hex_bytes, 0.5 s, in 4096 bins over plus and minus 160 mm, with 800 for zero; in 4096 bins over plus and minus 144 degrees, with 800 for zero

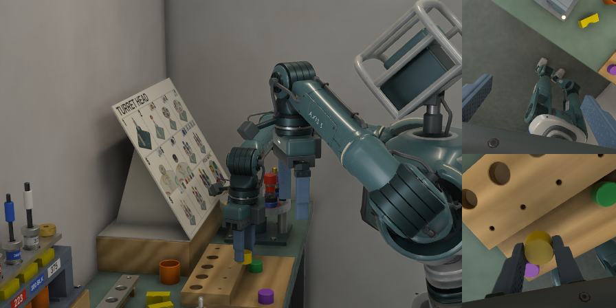R 23 595 1562, 0 100 -1, 51 1 86, 33. L 102 377 1233, 0 100 0, -16 0 99, 110. Base. Camera 1670, 0 23 97, 100 1 0

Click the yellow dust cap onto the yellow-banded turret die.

AE5C595747FD800807C6F800800800800800800000800800800
